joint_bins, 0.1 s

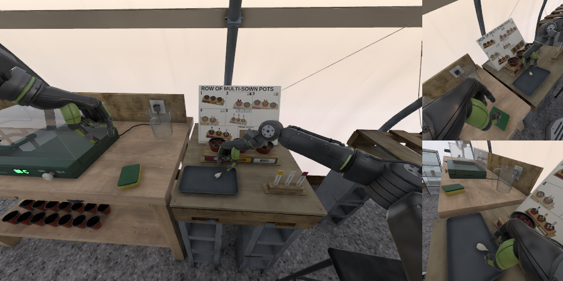R joints 84 35 -83 88 106 -54 8, 507 -23 51, -32 30 -90, 69 73 -1, 13, tips 15 27 124, 15 66 126, 7 43 74, -10 40 66, -21 39 59. L joints 96 76 -55 107 107 -89 22, 403 306 253, -10 -24 -97, -94 34 1, 12, tips 15 -28 124, 15 -66 125, 6 -43 75, -10 -40 66, -21 -39 60. Torso joints 336. Base. Camera 112 5 459, 81 5 -59, 6 -100 0

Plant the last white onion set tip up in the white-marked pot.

127 127 124 133 120 134 140 33 128 128 128 128 128 128 128 128 128 128 128 128 128 128 128 128 128 128 128 128 128 128 32 128 128 128 128 128 128 128 128 128 128 128 128 128 128 128 128 128 128 128
